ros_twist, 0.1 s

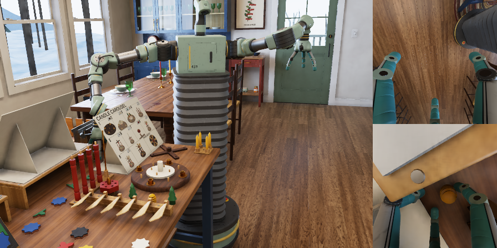R 391 -543 20, 15 -6 -99, -98 -16 -14, 61, tips 0 -32 147, 45 26 152, -27 15 147. L 171 587 387, 2 0 -100, 0 -100 0, 142, tips 0 82 147, 71 -41 147, -71 -41 147. Base. Camera 2014 -241 672, -95 8 -30, 10 99 -3

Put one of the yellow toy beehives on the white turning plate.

right_twist: {linear: {x: 0.000, y: 0.000, z: 0.000}, angular: {x: 0.00, y: 0.00, z: 0.00}}
right_gripper: {position: 0.054}
right_thumb: {thumb_x: 0.000, thumb_y: 0.000, thumb_z: 0.000}
right_index: {index_x: -0.022, index_y: -0.012, index_z: -0.004}
right_middle: {middle_x: 0.000, middle_y: 0.000, middle_z: 0.000}
left_twist: {linear: {x: 0.000, y: 0.000, z: 0.000}, angular: {x: 0.00, y: 0.00, z: 0.00}}
left_gripper: {position: 0.142}
left_thumb: {thumb_x: 0.000, thumb_y: 0.000, thumb_z: 0.000}
left_index: {index_x: 0.000, index_y: 0.000, index_z: 0.000}
left_middle: {middle_x: 0.000, middle_y: 0.000, middle_z: 0.000}
cmd_vel: {linear: {x: 0.000, y: 0.000}, angular: {z: 0.00}}
